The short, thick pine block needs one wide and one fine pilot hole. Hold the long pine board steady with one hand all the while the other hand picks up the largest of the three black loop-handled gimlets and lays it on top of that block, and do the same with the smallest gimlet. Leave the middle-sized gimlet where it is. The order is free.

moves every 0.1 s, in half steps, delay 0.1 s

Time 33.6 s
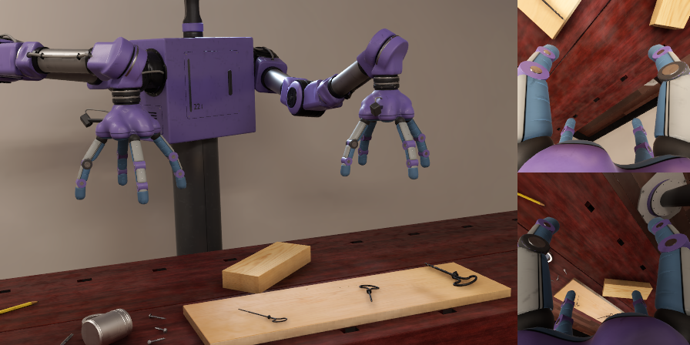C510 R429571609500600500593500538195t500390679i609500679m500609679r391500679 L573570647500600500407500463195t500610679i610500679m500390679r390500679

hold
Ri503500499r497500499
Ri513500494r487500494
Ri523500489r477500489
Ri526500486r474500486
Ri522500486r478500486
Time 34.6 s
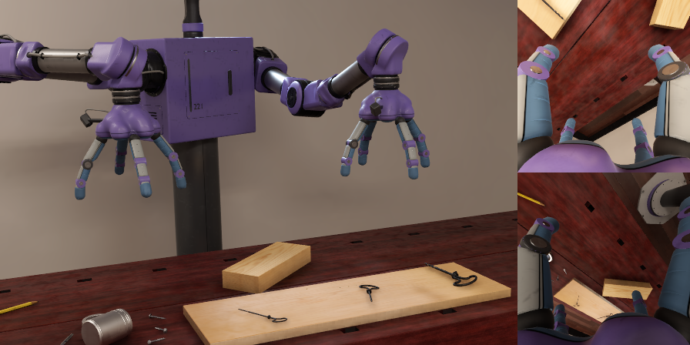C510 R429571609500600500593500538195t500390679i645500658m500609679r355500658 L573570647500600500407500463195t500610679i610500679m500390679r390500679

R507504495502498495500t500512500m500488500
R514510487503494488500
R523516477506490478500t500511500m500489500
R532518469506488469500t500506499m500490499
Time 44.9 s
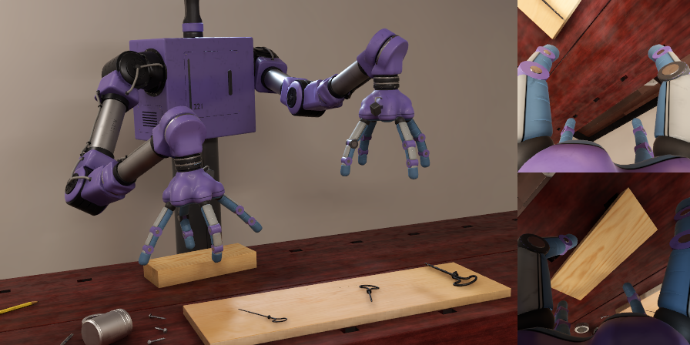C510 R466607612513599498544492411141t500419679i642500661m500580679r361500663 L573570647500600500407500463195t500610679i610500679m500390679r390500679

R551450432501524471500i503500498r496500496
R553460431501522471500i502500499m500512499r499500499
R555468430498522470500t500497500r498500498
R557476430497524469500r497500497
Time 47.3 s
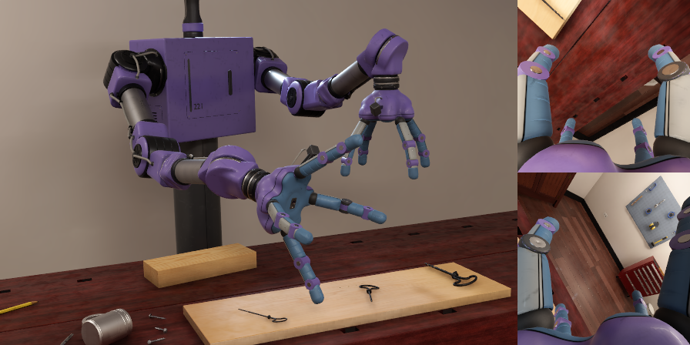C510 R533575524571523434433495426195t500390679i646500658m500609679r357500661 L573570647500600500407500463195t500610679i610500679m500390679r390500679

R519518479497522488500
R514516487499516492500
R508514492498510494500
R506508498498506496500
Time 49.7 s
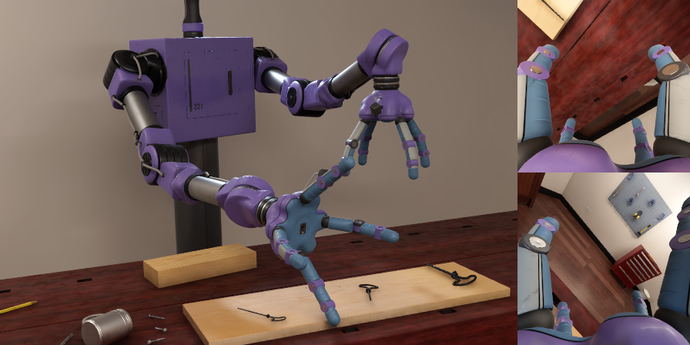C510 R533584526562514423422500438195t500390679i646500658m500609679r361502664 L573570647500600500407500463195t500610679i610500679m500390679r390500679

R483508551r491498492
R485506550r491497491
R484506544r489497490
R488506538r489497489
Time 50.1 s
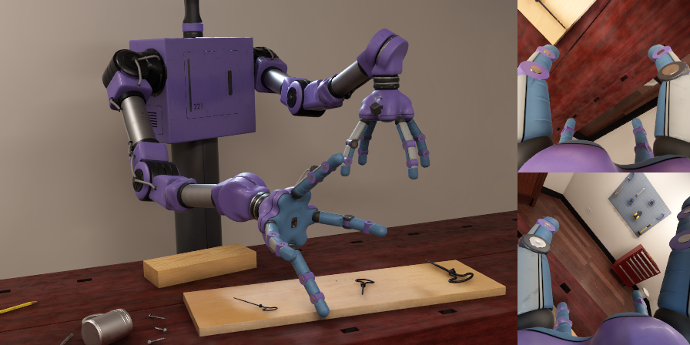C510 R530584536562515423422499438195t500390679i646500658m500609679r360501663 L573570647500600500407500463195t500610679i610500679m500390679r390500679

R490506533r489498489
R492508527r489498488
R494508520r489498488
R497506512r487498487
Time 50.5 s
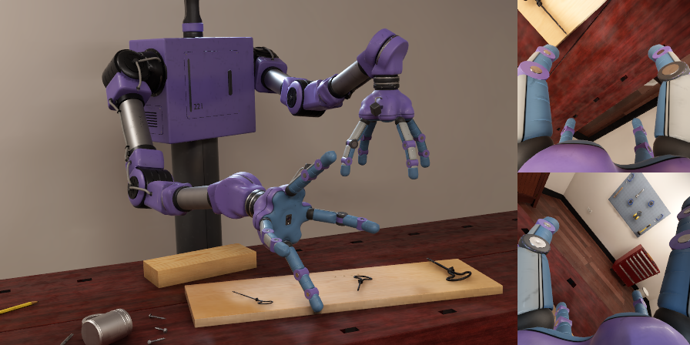C510 R528584542562514423422499438195t500390679i646500658m500609679r360500663 L573570647500600500407500463195t500610679i610500679m500390679r390500679

Rr487498486
Rr486498485
Rr487498485
Rr487499484
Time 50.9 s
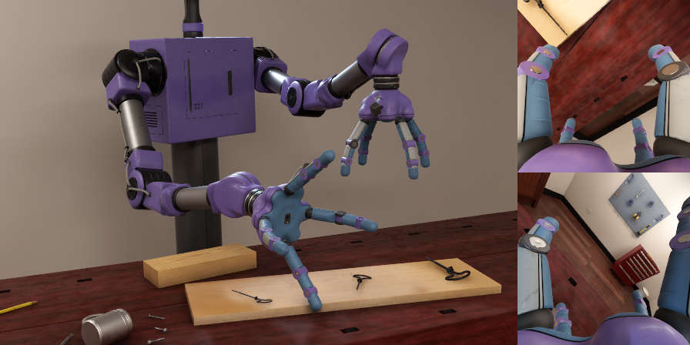C510 R528584543562514423422499438195t500390679i646500658m500609679r358499662 L573570647500600500407500463195t500610679i610500679m500390679r390500679

Rr486499484
Rr486499483
Rr485499482
Rr485500482
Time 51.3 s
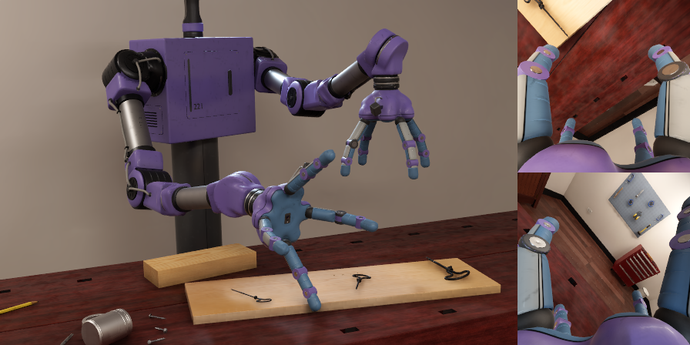C510 R528584543562514423422499437195t500390679i646500658m500609679r356499659 L573570647500600500407500463195t500610679i610500679m500390679r390500679

Rr486500482
Rr489500485
Rr489499486
Rr489499486
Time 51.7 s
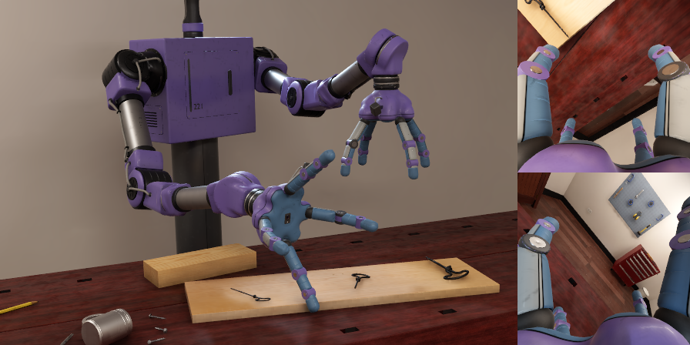C510 R528584543562514423422499438195t500390679i646500658m500609679r352500655 L573570647500600500407500463195t500610679i610500679m500390679r390500679

Rr490499486
Rr490499486
Rr490499486
Rr490499486
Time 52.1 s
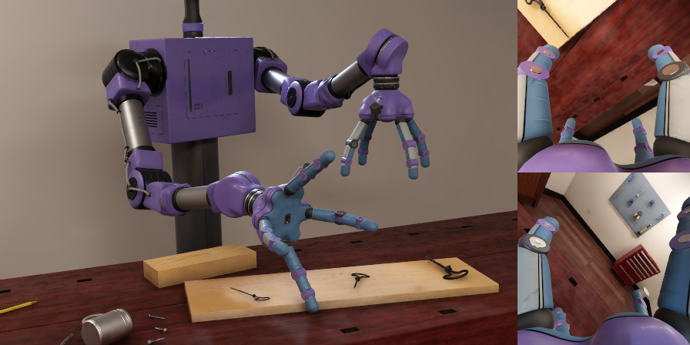C510 R528584543562515423422499437195t500390679i646500658m500609679r350500654 L573570647500600500407500463195t500610679i610500679m500390679r390500679

Rr491500487
Rr491500487
Rr491500487
R501504497r491499487
R506494484r491499488
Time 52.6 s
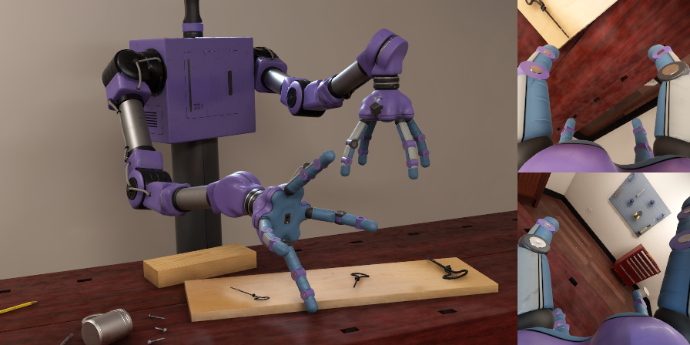C510 R528584543562515423422499437195t500390679i646500658m500609679r349500653 L573570647500600500407500463195t500610679i610500679m500390679r390500679

R510480472502498506500r492500488
R509470474505496515500r495500493
R503466488507492527500r506501506
R498478501508488534500r508501509
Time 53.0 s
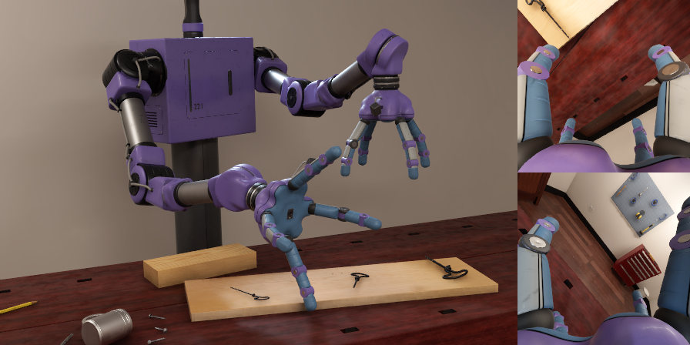C510 R529581539562519424423497436195t500390679i646500658m500609679r345499648 L573570647500600500407500463195t500610679i610500679m500390679r390500679

R496490506508486534500r507501507
R496500511510486533500r501500501
R495502513512486532500r501500500
R494510516512486532500
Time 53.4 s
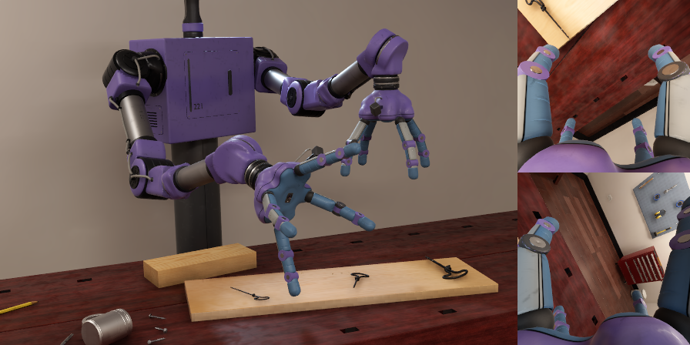C510 R528579540561538431432483429195t500390679i646500658m500609679r354500657 L573570647500600500407500463195t500610679i610500679m500390679r390500679

R492512517512484532500
R491516519514484531500r499500500
R489516520513484529500
R487520521515484529500
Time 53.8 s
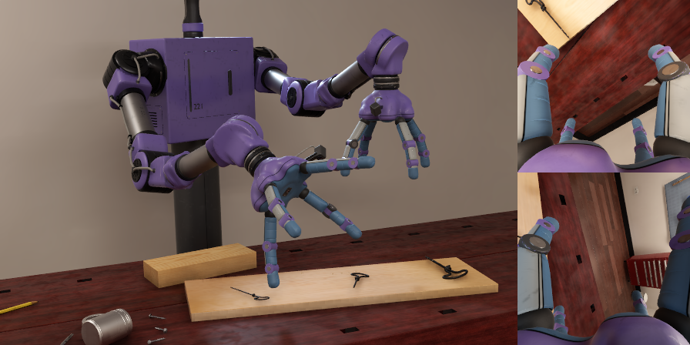C510 R526582544557558442445474421195t500390679i646500658m500609679r354500657 L573570647500600500407500463195t500610679i610500679m500390679r390500679

R486522523515482530500
R485524526515482530500
R483528527515482529500
R481530528515482529500
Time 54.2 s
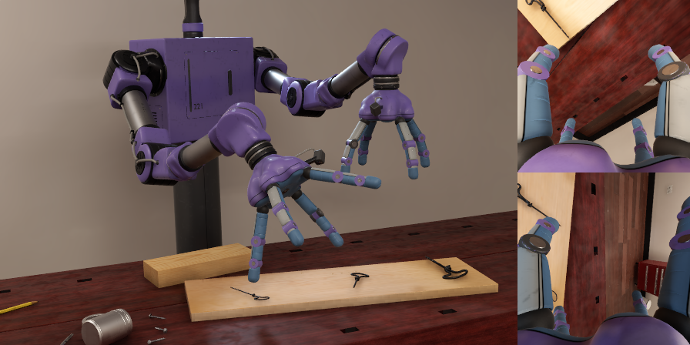C510 R523587550549574455462473412195t500390679i646500658m500609679r354500657 L573570647500600500407500463195t500610679i610500679m500390679r390500679

R481532528515482529500
R482532530516482528500
R481530532516482528500
R479526533516480528500
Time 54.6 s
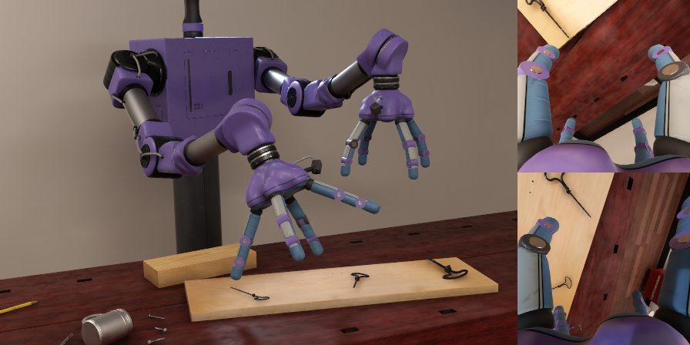C510 R519594557538587470479476405195t500390679i646500658m500609679r354500657 L573570647500600500407500463195t500610679i610500679m500390679r390500679

R479524533516480528500
R478524534516480528500
R476526535514480527500
R476530535514482527500
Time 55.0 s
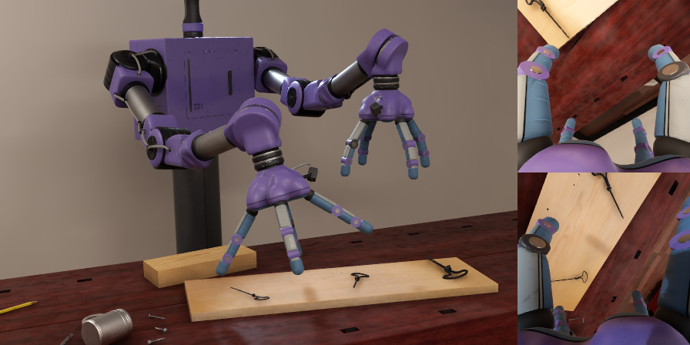C510 R514600564523596485498485401195t500390679i646500658m500609679r354500657 L573570647500600500407500463195t500610679i610500679m500390679r390500679

R478532534515482524500
R480532530513484520500
R483528525510488518500
R486520519506492515500
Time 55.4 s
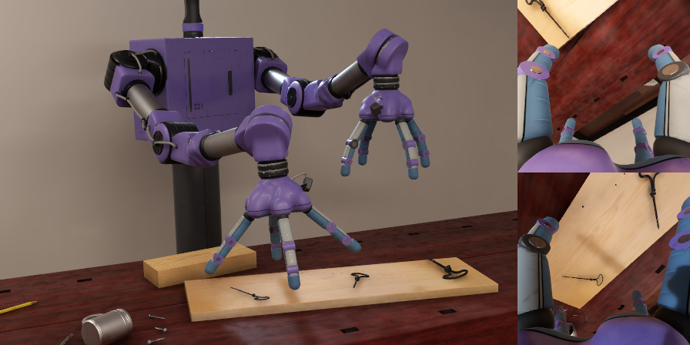C510 R509606571509599495512494401195t500390679i646500658m500609679r354500657 L573570647500600500407500463195t500610679i610500679m500390679r390500679

R491514515504494509500
R495508509502496506500
R499504503
hold
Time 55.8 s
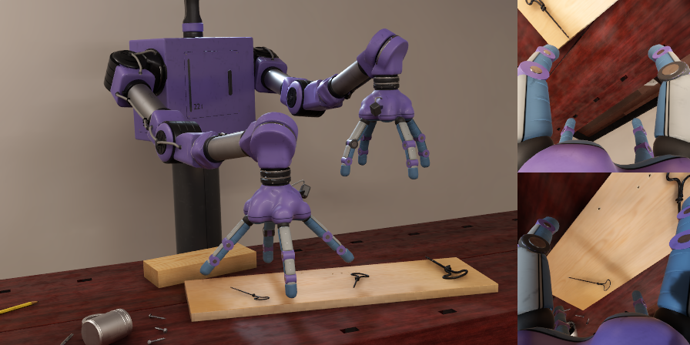C510 R506610575500600500518500402195t500390679i646500658m500609679r354500657 L573570647500600500407500463195t500610679i610500679m500390679r390500679

hold
hold
R503518501
R503534503
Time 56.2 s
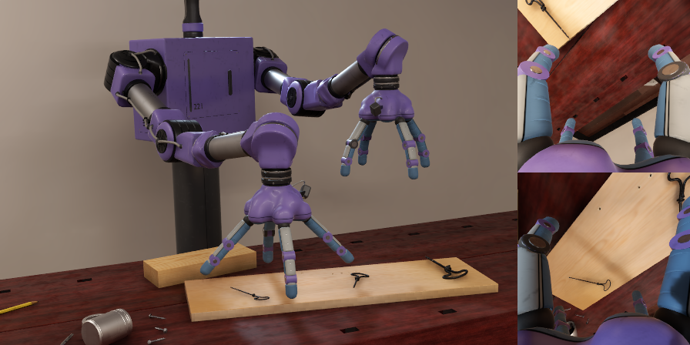C510 R506610575500600500518500402195t500390679i646500658m500609679r354500657 L573570647500600500407500463195t500610679i610500679m500390679r390500679

R503538503
R503528501
R501516502
hold
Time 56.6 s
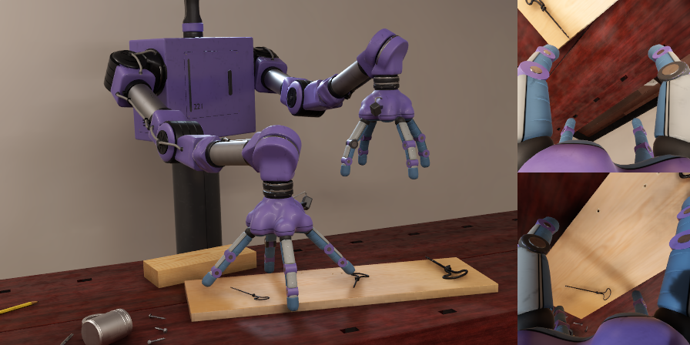C510 R507617575500600500518500402195t500390679i646500658m500609679r354500657 L573570647500600500407500463195t500610679i610500679m500390679r390500679

hold
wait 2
Rt500506500m500494500
Rt500512500m500488500
Rt500512500m500488500
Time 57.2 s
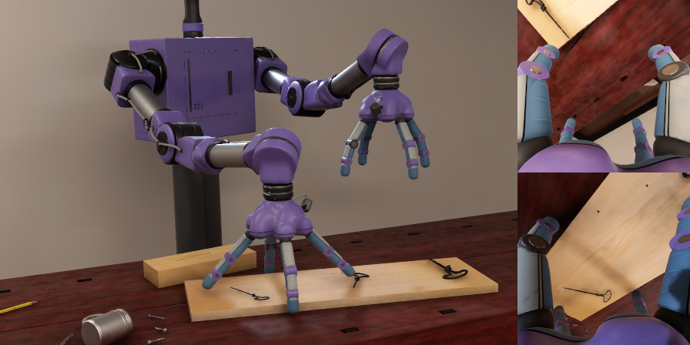C510 R507618576500600500518500402195t500391679i646500658m500608679r354500657 L573570647500600500407500463195t500610679i610500679m500390679r390500679

Rt500509500m500495500
Rt500501501m500494502
Rt500511504i497500503m500477504r504500503
Rt500522504i493500506m500460503r507500506
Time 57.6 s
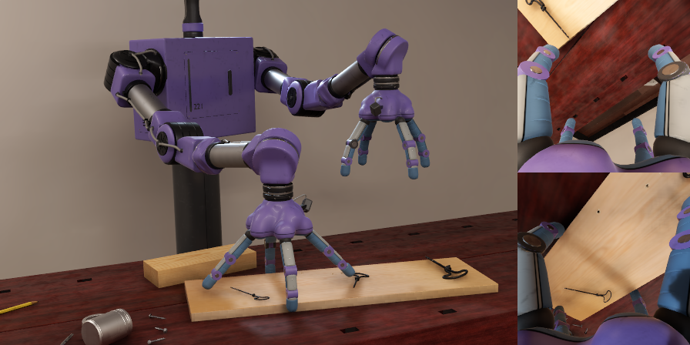C510 R507618576500600500518500402181t500400679i646500658m500600679r354500657 L573570647500600500407500463195t500610679i610500679m500390679r390500679

Rt500527504i492500506m500456502r508500506
Rt500529502i492500506m500454500r508500506
R497502503500498500500t500529502i492500506r508500506
R492502506500494500500i492500505r508500505
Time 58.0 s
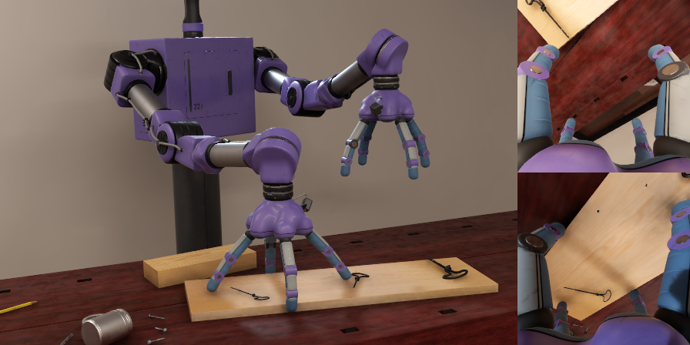C510 R507618576500600500518500402177t500401680i637500665m500598680r363500665 L573570647500600500407500463195t500610679i610500679m500390679r390500679

R483502507500488500500i492500505r508500505
R478502510500482500500i492500505r508500505
R473502514500478500500i492500505m504454500r508500505
R472502516500474500500
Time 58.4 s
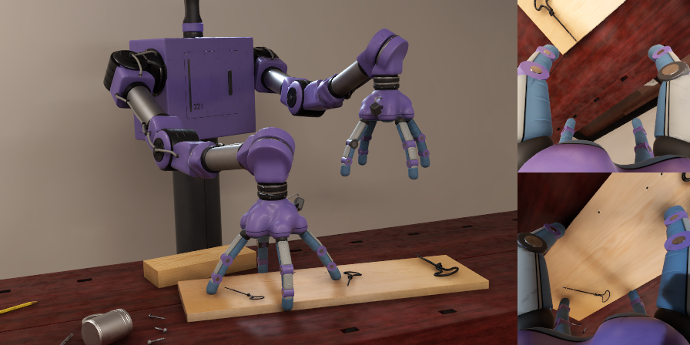C510 R504618577500600500524500403177t500401680i630500670m497598680r370500669 L573570647500600500407500463195t500610679i610500679m500390679r390500679

R472502516500472500500i492500505m506454500r508500505
R476502515500472500500
R479502516500474500500
R482502514500476500500
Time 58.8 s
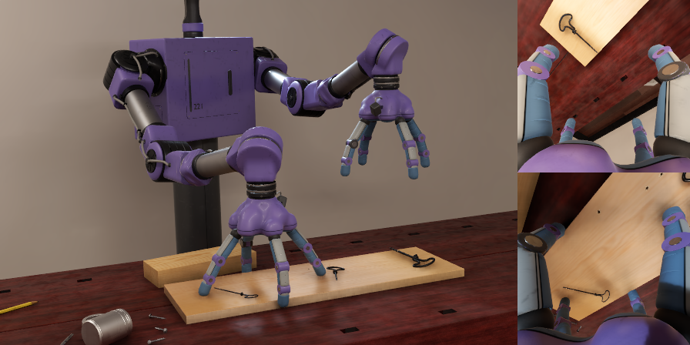C510 R498618580500600500540500408177t500401680i628500671m497598680r371500670 L573570647500600500407500463195t500610679i610500679m500390679r390500679

R483502512500478500500m508454500r508500505
R487502510500480500500
R489502509500482500500
R492502508500482500500
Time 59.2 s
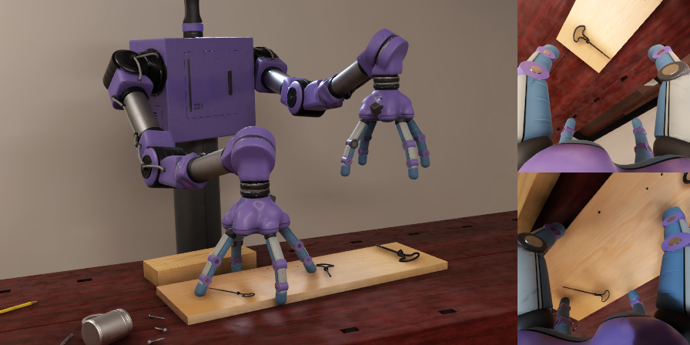C510 R495618583500600500548500413177t500401680i628500671m497598680r371500671 L573570647500600500407500463195t500610679i610500679m500390679r390500679

R495502504t499529502i494499504m509454500r507500504
hold
Rt499529502i494499503m510454500
Rt499529502i497500502m510454500
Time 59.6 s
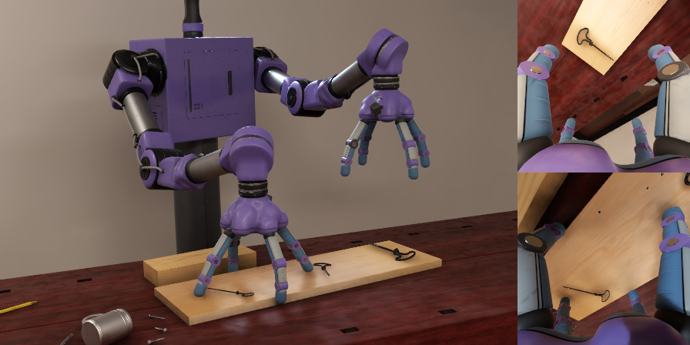C510 R494618583500600500551500414177t500401680i628500671m497598680r371500671 L573570647500600500407500463195t500610679i610500679m500390679r390500679

hold
R497502503500490500500t499529502i494500503r507500504
R495502509500486500500t499529502i496500502r507500504
R494502511500486500500t499528502
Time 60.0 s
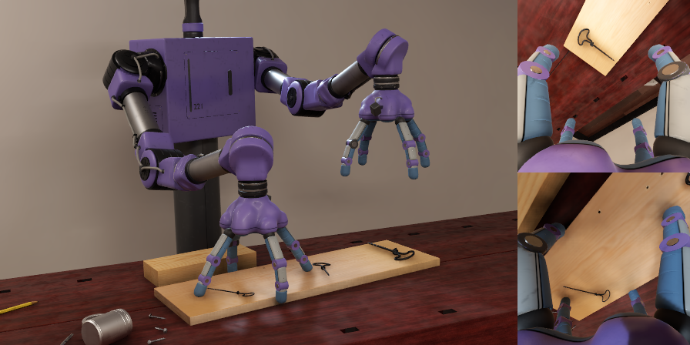C510 R494618583500600500552500414177t500401680i629500671m498598680r372500671 L573570647500600500407500463195t500610679i610500679m500390679r390500679

R497502508t499528502i493500504m510454500
Rt499528502i492500505
Rt499528502
Rt499529502
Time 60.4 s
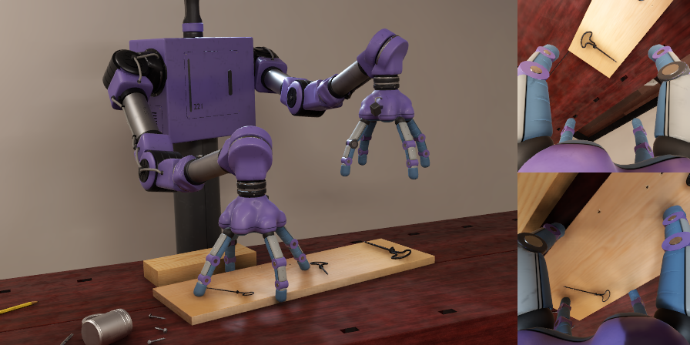C510 R493618585500600500554500416177t500401680i629499670m499598680r372501671 L573570647500600500407500463195t500610679i610500679m500390679r390500679

Rt499521503i496500503m504465502r505499503
R500504500t499507501i498500501m502488502r502500501
Rt500499500i500500499m500501500r500499500
Rt500497500i499500500m500503500r501500500
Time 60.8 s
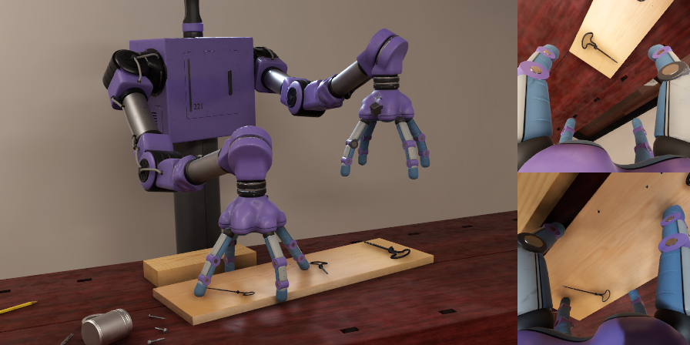C510 R494618585500600500555500416179t500400680i629499671m498598680r371500671 L573570647500600500407500463195t500610679i610500679m500390679r390500679

R500500500t500496500i499500500m500505500r501500500
R500490500t500492500i508500494m501510500r494501496
R500478500t500493499i511500492r488501492
R500466500i514500490r486500490
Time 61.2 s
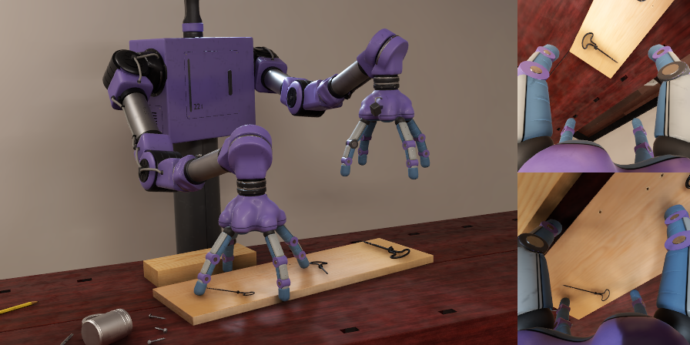C510 R493617585500600500556500417190t500394680i630500669m498605679r371500670 L573570647500600500407500463195t500610679i610500679m500390679r390500679

R500462500m501501500r489499491
R500476500i505500495
R500492500i502500498r496500497
Ri502500498
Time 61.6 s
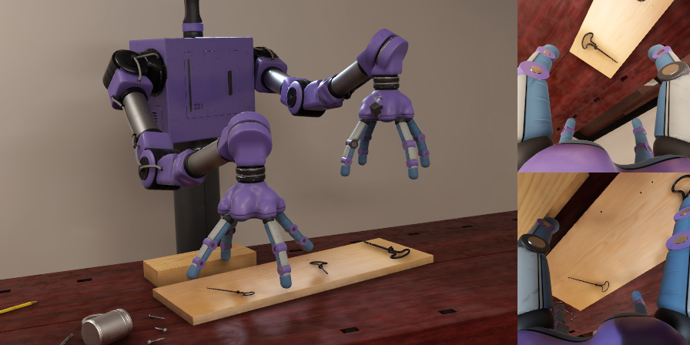C510 R493610585500600500557500418195t500390679i643500660m500610679r356500659 L573570647500600500407500463195t500610679i610500679m500390679r390500679

Ri505500496r499500499
hold
R500496496500504500500t500513500i502500498m500488499 L502506504500504500500
R502490488499512498500 L506516508502510499500
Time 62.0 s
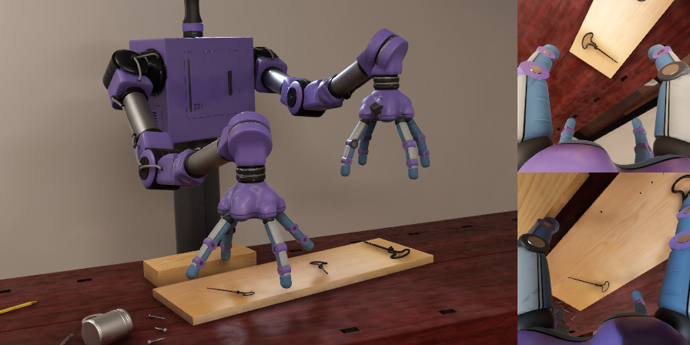C510 R493610585500600500557500418195t500390679i646500658m500609679r355500658 L573570647500600500407500463195t500610679i610500679m500390679r390500679

R498486481499520498500t500511500m500490499 L511528515502516499500
R495488478501528497500t500506500m500489500 L515538520502522499500
R494490476502534499500t500505500m500488500 L517546525504528498500
R494492476500536500500t500505500m500488500 L518548527504530500500
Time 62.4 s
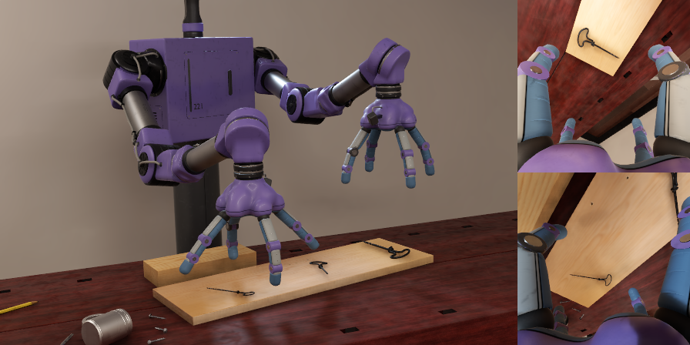C510 R493608581501600500542500409168t500405679i645500658m500593679r354500657 L576577650501600501403501476195t500610679i610500679m500390679r390500679

R493496479500536500500t500506500m500488500 L516548528504530500500
R490498482500534500500t500507500m500488500 L517548530504528498500
R490500482500534500500t500508500m500488500 L515548530504530498500
R490500482500534500500t500508500m500488500 L515548530504530500500
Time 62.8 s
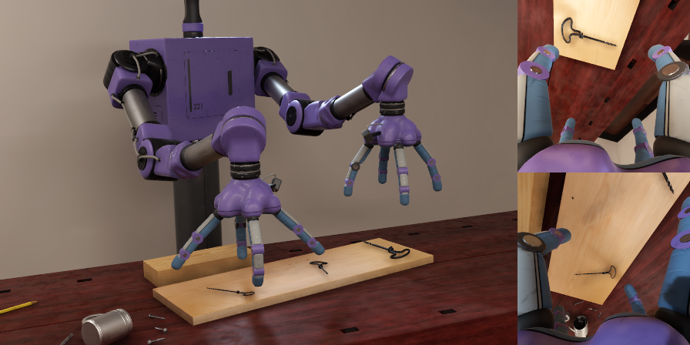C510 R491607576501600501517500401145t500413679i645500658m500578679r354500657 L579587656502600503400502498195t500610679i610500679m500390679r390500679

R490500482500536500500t500508500m500488500 L514548533504528500500
R490500482500536500500t500508500m500488500 L514546533503528501500
R490502482500534500500t500508500m500488500 L515546535503530501500
R490502482500534500500t500509500m500488500 L514546533504530500500
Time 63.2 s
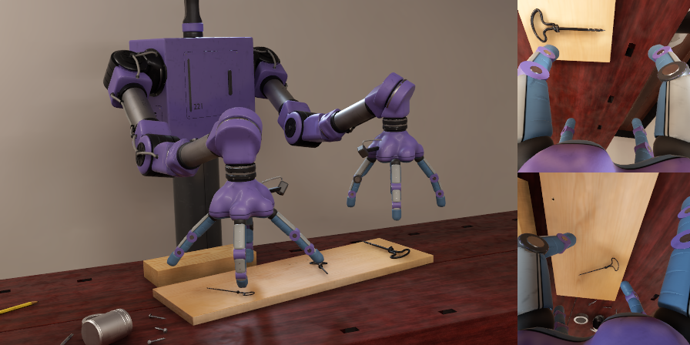C510 R489607573501600501493501400124t500422679i645500658m500566679r354500657 L582596663502600505402502517195t500610679i610500679m500390679r390500679

R488502483500534500500t500511500m500488500 L512544532504526500500
R489504485498532501500t500511500m500488500 L511538530502524499500
R491508489498528501500t500512500m500488497 L510532528502522499500
R492510492500524500500t500512500m500488492 L508526523503518501500
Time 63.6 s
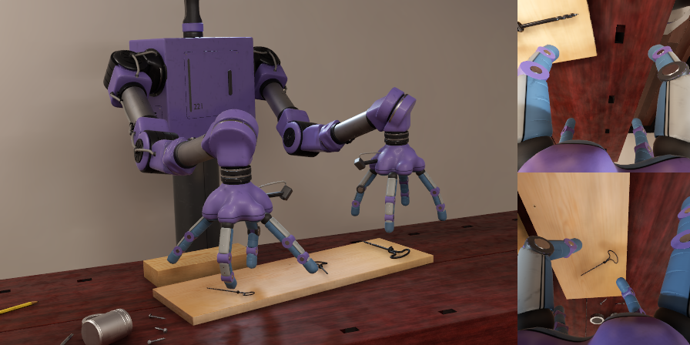C510 R487608569501600500466501406094t500436679i645500658m500550679r354500657 L585606670504600506408501539195t500610679i610500679m500390679r390500679

R493512494501520502500t500513500m500489490 L505522517503512501500
R496510495499514503500t500513499m500487487 L505516511502508499500
R499506498498508501500t500513493m500488491 L501510508502506499500
Rt500513489m500489495
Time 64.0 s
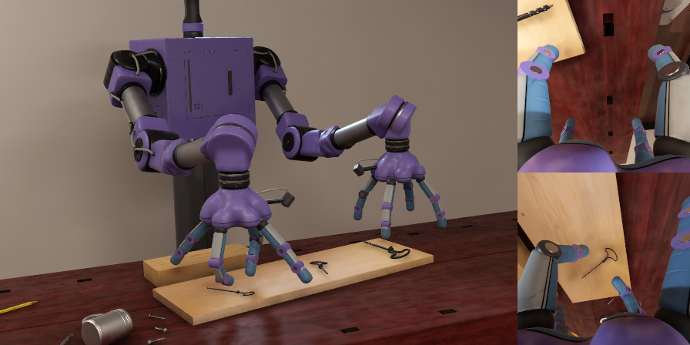C510 R486610568500600500454500411062t500452679i645500658m500534666r354500657 L587610674504600508412500547195t500610679i610500679m500390679r390500679

Rt500511487m500491498
Rt500512490
Rt500510494
hold
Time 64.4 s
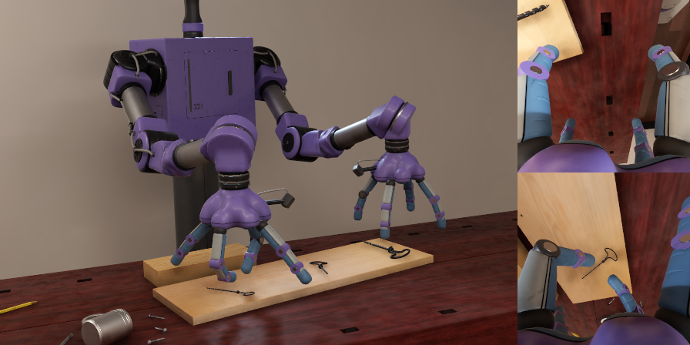C510 R486610568500600500453500412036t500468664i645500658m500524663r354500657 L586610674504600508412500548195t500610679i610500679m500390679r390500679

Rt500504499
Rt500504500
Rt500494502m500497499
Rt500502500m500500501
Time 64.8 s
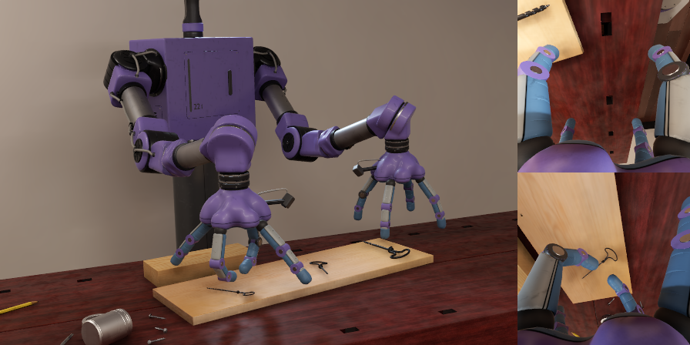C510 R486610568500600500453500412029t500475663i645500658m500524663r354500657 L586610674504600508412500548195t500610679i610500679m500390679r390500679

Rm500501501 L500506500
L500514500
Rm500501500 L500520500
L500518500
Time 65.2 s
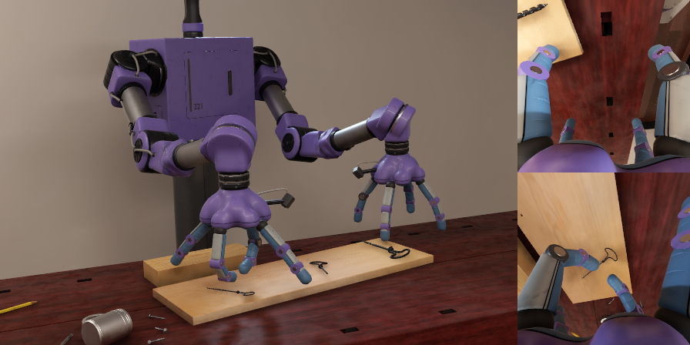C510 R486610568500600500453500412028t500476663i645500658m500524663r354500657 L587612674504600508412500548195t500610679i610500679m500390679r390500679

L500516500
L501516502
hold
hold
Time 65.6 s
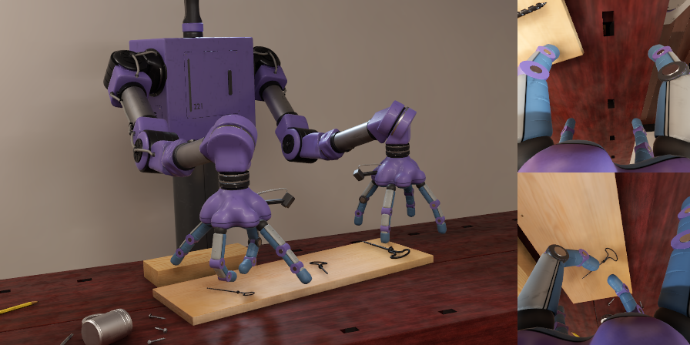C510 R486610568500600500453500412028t500476663i645500658m500524663r354500657 L587613674503600506412500548195t500610679i610501679m500390679r390500679

hold
R499514498500502500500
R498528496500506500500 L498512501i499498500
R499534498 L498510501
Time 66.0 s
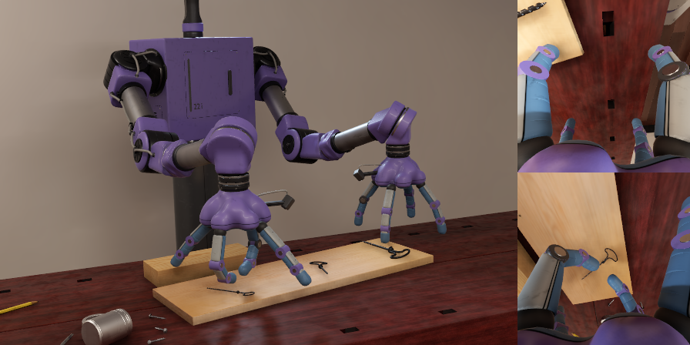C510 R485612568500600500452500412028t500476663i646500658m500524663r354500657 L587614674503600505412500548195t500610679i610501679m500390679r390500679

R499532498500502500500
R502526499500502500500 Li500498501
R502520499
R502510499
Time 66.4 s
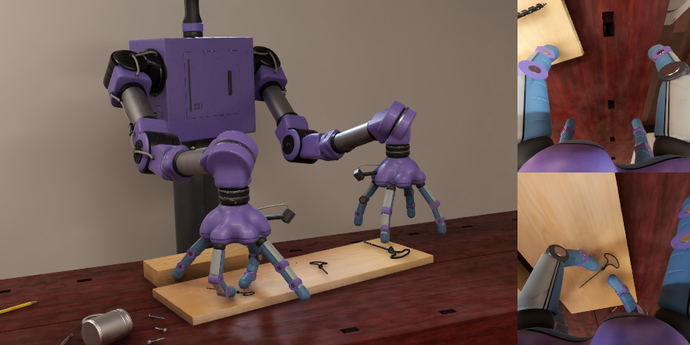C510 R485618568500600500450500413028t500476663i646500658m500524663r354500657 L587614674503600505412500548195t500610679i610500679m500390679r390500679

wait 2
L499508503
Li498499501
hold
R500502500t500505500m500495500
R500504500
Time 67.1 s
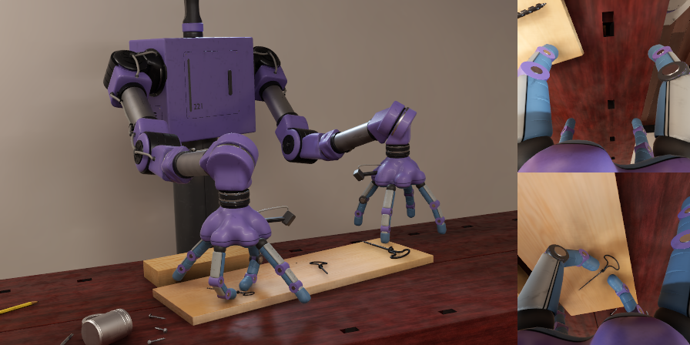C510 R485619568500600500450500413028t500476663i646500658m500524663r354500657 L587614674503600505412500548195t500610679i611500679m500390679r390500679

Rt500505500m500495500 Li497499501
R500504500t500505500m500495500
Rt500505500m500495500
Rt500504500m500495500 Li496500501
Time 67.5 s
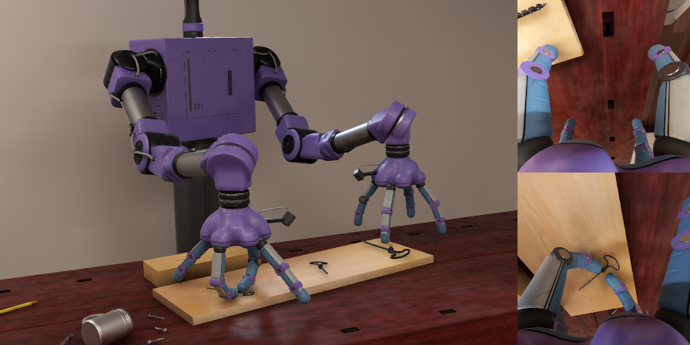C510 R485619568500600500450500413014t500483662i646500658m500517663r354500657 L587614674503600505412500548195t500610679i611500679m500390679r390500679

Rt500504500m500495500
Rt500504501m500496501
Rt500504501m500496501
Rt500504501m500496501
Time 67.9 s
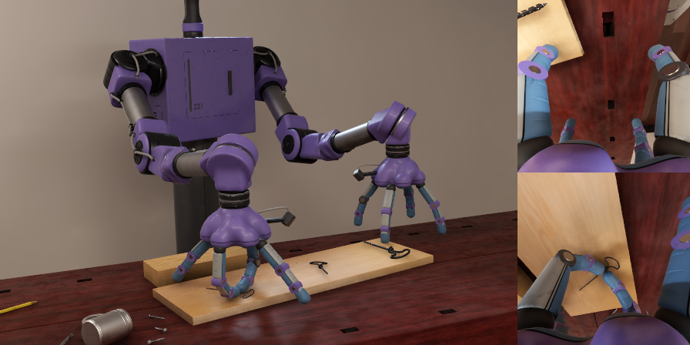C510 R485619568500600500450500413003t500489662i646500658m500511662r354500657 L587614674503600505412500548195t500610679i611500678m500390679r390500679

Rt500505500m500495500 Li495500502
Rt500501499m500498498r501500501
Rt500502497i495500504m500496496r505500504
Ri493500506m500496495r506500505
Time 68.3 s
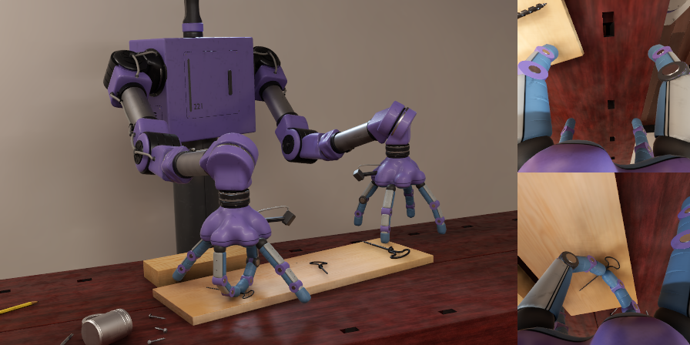C510 R485619568500600500450500413000t500491664i646500658m500510664r354500658 L587614674503600505412500548195t500610679i611500678m500390679r390500679

Ri492500506m500496497r507500506 Li495500503
R500500500i492500506r506500505
R500482500500498500500i493500505r507500505 Li494500503
R496460502500494500500i494500504r508500505
